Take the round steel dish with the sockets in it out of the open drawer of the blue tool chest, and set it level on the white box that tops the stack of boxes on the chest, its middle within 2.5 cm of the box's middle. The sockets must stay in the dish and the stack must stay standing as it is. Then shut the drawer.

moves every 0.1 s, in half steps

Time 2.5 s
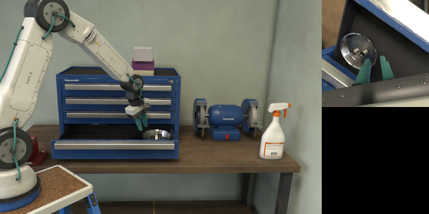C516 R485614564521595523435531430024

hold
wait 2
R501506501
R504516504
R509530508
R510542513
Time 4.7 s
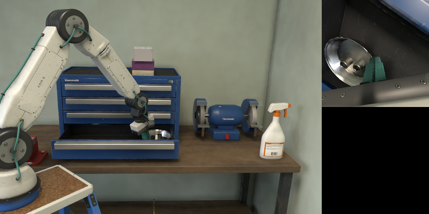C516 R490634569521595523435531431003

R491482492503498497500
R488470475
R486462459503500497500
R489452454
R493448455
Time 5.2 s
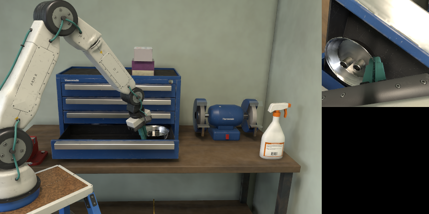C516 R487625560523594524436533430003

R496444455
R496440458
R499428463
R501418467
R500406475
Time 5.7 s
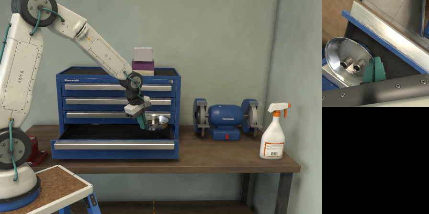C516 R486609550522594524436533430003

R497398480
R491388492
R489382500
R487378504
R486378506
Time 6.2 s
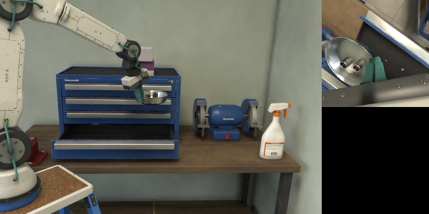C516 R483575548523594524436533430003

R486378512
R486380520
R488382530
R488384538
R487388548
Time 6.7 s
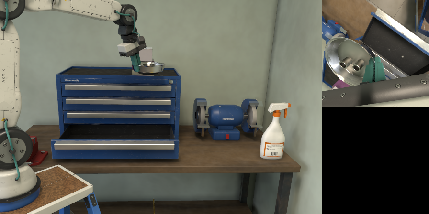C516 R479543555523594524436533430003

R486392558
R487398565
R487402568
R487416579
R486432589
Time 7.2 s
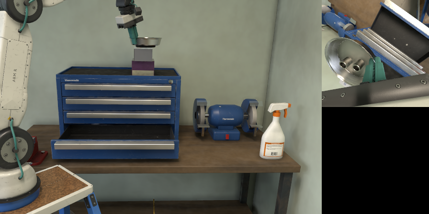C516 R475517574523594524436533430003

R488460599
R486482604
R488502605
R489512601
R492516589
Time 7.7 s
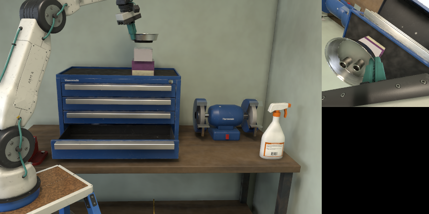C516 R472516602523594524436533430003

R491514572
R494508550
R496504533
R499500513
R500500503
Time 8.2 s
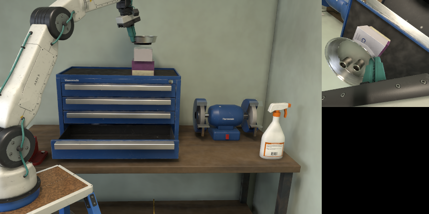C516 R471518612522594524436533430003

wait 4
R501496499
hold
hold
hold
R503500500
R503506500
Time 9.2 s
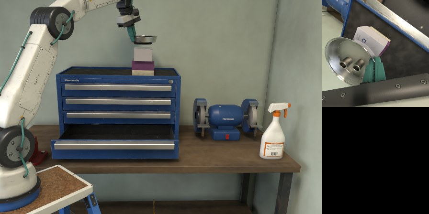C516 R471518612523594524436533430003

R503514500
R503516500
R503514500
R500510500501500499521
R500504500
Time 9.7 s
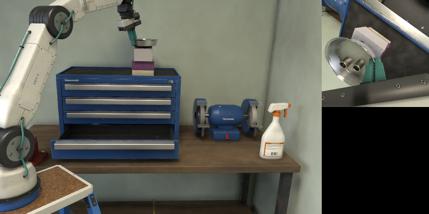C516 R472522612523594524436533430003

hold
hold
hold
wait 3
R500502500
hold
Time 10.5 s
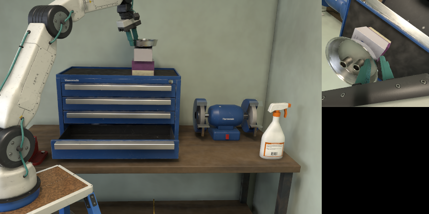C516 R472522612523594525436534431024

hold
hold
R499488499
R496472496
R493452490
R493442482501502501500
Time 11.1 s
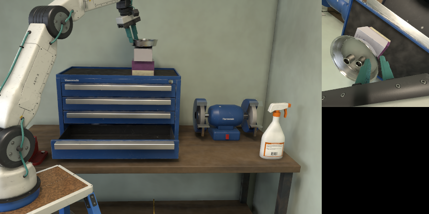C516 R471517611523594525436534431024

R492456462501504504500
R496480441503506506476
R497506417506510508500
R498530398509514511500
R497556397510516513500
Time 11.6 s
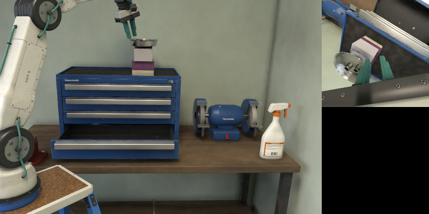C516 R470514593519594528429533438024

R495578407510516515500
R497590414510516515500
R497592414509516514500
R496594415509516514500
R497594417509516514500
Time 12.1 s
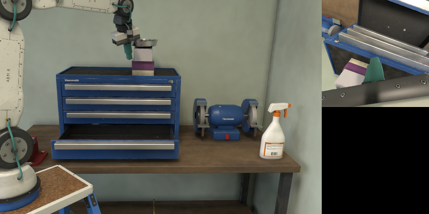C516 R469538569511593535416528453000

R498594415509516514500
R498594415510516515500
R497594417510516515500
R497592417509516514500
R498594418509516514500
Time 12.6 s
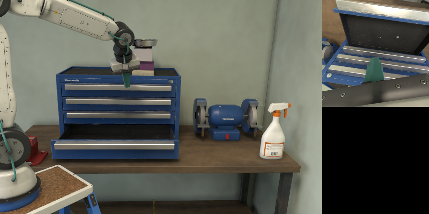C516 R468564545504590543407519469000

R498596421509516514500
R499600429510516513500
R497602439509516511500
R499608452507514513500
R499610463507512513500
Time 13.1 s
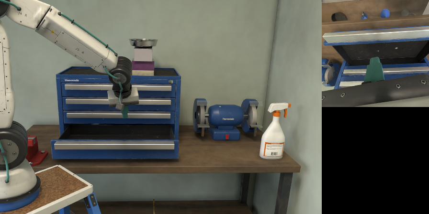C516 R468590528500586551402510483000

R498612476507512510500
R497610486506512508500
R499602496504510507500
R500588503504508507500
R500564506503506506500
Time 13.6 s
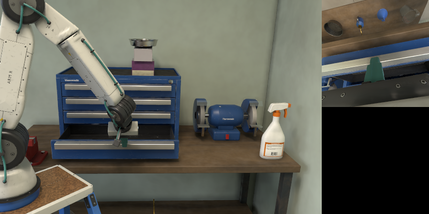C516 R468621524498582557400501494000

R500538503
R500516500500502500500
R500504500
hold
hold
R500500508
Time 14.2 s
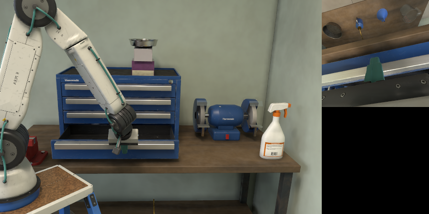C516 R468627525498582557400500496000

R499500518
R499500530
R498498540
R498500554
R497500569
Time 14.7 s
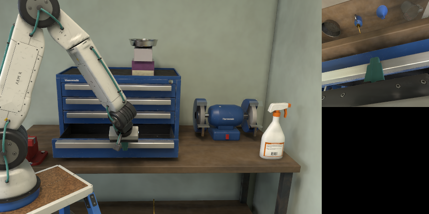C516 R467627532498582557400500496000

R497500581
R497498586
R497498589
R497498589
R496500588
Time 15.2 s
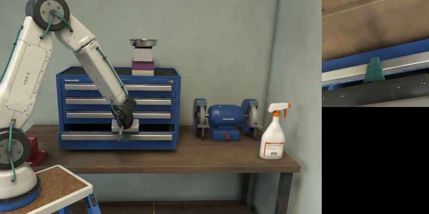C516 R466627557498582557400500496000

R496500585
R497500575
R498498562
R498498545
R499498533
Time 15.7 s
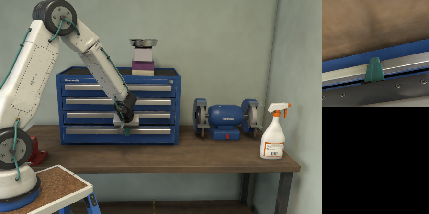C516 R466627576498582557400500496000

R499498527
R500498525
R499498521
R499500516
hold
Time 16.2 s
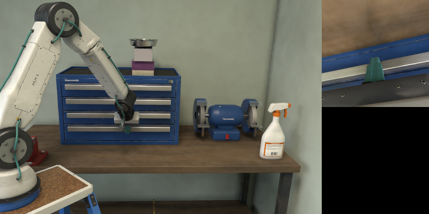C516 R465626582498582557400500496000

R500500503
hold
hold
R500496492
R501492479500500500540
R501482462500500500540
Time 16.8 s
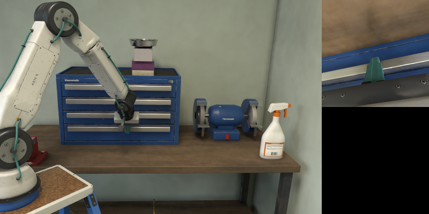C516 R465626581498582557400500496000

R502472446500500500540
R503458433500500500540
R503450428500500500540
R503452433500500500537
R502460446
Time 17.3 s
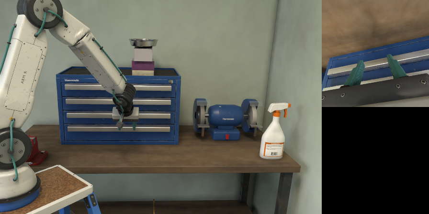C516 R466616565498582558400500496056

R501472462
R501484476
R501492490
R500498497
hold
